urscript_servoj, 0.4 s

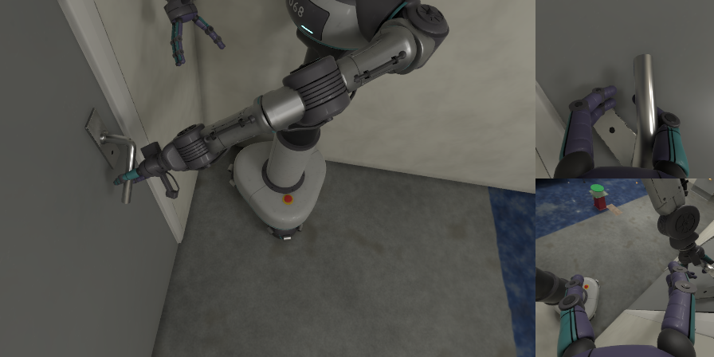R joints 141 33 28 113 20 -33 -26, 324 -49 1084, 5 80 -59, 97 10 21, 83, tips 0 -50 96, 8 49 97, -8 49 97. L joints 98 3 33 54 6 4 164, 561 35 955, 74 -38 -55, 65 22 72, 16, tips 0 14 96, 8 -14 97, -8 -14 96. Torso joints 374. Camera 569 378 1573, -34 -27 -90, -78 61 11
servoj([2.4632, 0.5807, 0.4908, 1.9756, 0.3519, -0.5823, -0.4561]) # right
rq_move(0) # right
set_thumb([0.000, -0.050, 0.096]) # right
set_index([0.008, 0.049, 0.097]) # right
set_middle([-0.008, 0.049, 0.097]) # right
servoj([1.7024, 0.0441, 0.5728, 0.9344, 0.0975, 0.0660, 2.8592]) # left
rq_move(206) # left
set_thumb([0.000, 0.014, 0.096]) # left
set_index([0.008, -0.014, 0.097]) # left
set_middle([-0.008, -0.014, 0.096]) # left
set_torso([0.374])

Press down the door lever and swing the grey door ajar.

servoj([2.4631, 0.5807, 0.4908, 1.9748, 0.3517, -0.5834, -0.4562]) # right
servoj([1.7358, 0.1681, 0.6417, 1.1076, 0.0056, 0.1223, 2.7896]) # left
rq_move(216) # left
set_thumb([0.000, 0.010, 0.095]) # left
set_middle([-0.008, -0.014, 0.097]) # left
